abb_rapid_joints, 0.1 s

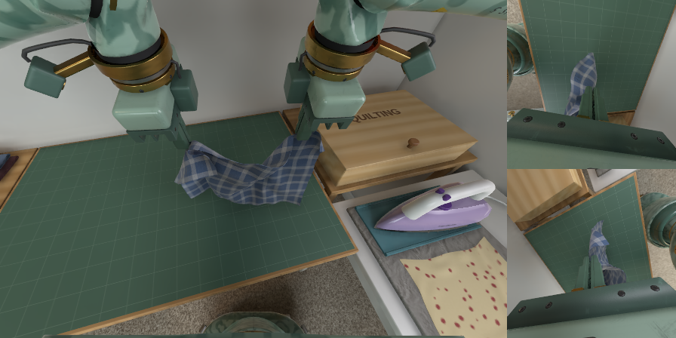R joints 123 30 -84 118 140 -115 33, 424 -83 1073, 21 2 -98, -97 -8 -21, 2. L joints 113 34 -73 124 149 -133 55, 405 117 1071, 20 2 -98, 98 8 20, 1. Torso joints 254. Base. Head 0 52. Camera 178 0 1282, 62 0 -78, 0 -100 0
T_ROB_R: MoveAbsJ [122.6,30.2,-84.2,118.3,140.3,-115.3,32.9], vmax, fine, tool0;
T_ROB_R: g_MoveTo 1.7;
T_ROB_L: MoveAbsJ [113.2,33.7,-72.8,124.3,149.3,-133.3,55.4], vmax, fine, tool0;
T_ROB_L: g_MoveTo 1.4;
Set_torso [254.2];
Set_base [0.0,0.0,0.0];
Set_head [0.1,51.6];

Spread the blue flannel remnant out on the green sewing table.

T_ROB_R: MoveAbsJ [122.6,30.2,-84.2,118.3,140.2,-115.3,33.0], vmax, fine, tool0;
T_ROB_R: g_MoveTo 2.3;
T_ROB_L: g_MoveTo 2.5;
Set_base [0.0,-0.1,0.0];
Set_head [0.1,51.7];
